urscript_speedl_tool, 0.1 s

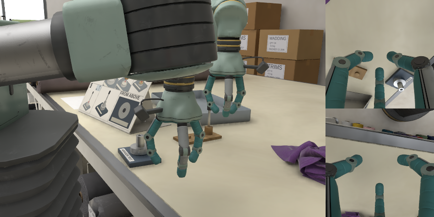R 31 252 594, 0 100 0, -15 0 99, 72, tips 0 -44 146, 38 22 147, -38 21 147. L 163 189 787, 0 100 0, -6 0 -100, 30, tips 0 24 146, 20 -11 146, -20 -12 146. Base. Camera 339, 0 23 97, 100 -1 0

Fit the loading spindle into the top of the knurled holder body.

speedl(in_tool([0.001, 0.005, 0.000, 0.00, 0.00, 0.00]), a=5) # right
rq_move(126) # right
set_thumb([0.000, 0.000, 0.000]) # right
set_index([0.000, 0.000, 0.000]) # right
set_middle([0.000, 0.000, 0.000]) # right
speedl(in_tool([-0.021, -0.226, -0.019, 0.00, 0.00, 0.00]), a=5) # left
rq_move(201) # left
set_thumb([0.000, 0.000, 0.000]) # left
set_index([0.000, 0.000, 0.000]) # left
set_middle([0.000, 0.000, 0.000]) # left
set_base([0.000, 0.000, 0.00])
